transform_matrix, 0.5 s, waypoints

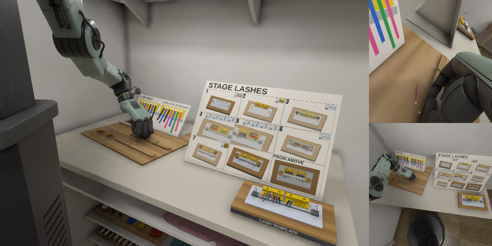R 553 -164 13, 0 -1 -100, -71 -71 1, 0, tips 22 47 128, 25 64 130, 8 52 85, -13 49 76. Base. Camera -353 -259 384, 94 -8 -32, -8 -100 3
matrix: 0.708 -0.706 -0.004 0.553 -0.706 -0.708 -0.007 -0.164 0.002 0.008 -1.000 0.013; gripper: 0.000; thumb: 0.022 0.047 0.128; index: 0.025 0.064 0.130; middle: 0.008 0.052 0.085; ring: -0.013 0.049 0.076
base: 0.000 0.000 0.000

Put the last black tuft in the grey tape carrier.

matrix: 0.702 -0.712 -0.005 0.546 -0.712 -0.702 -0.005 -0.171 0.000 0.007 -1.000 0.034; thumb: 0.023 0.050 0.127; index: 0.025 0.062 0.129; middle: 0.008 0.053 0.081; ring: -0.013 0.050 0.071
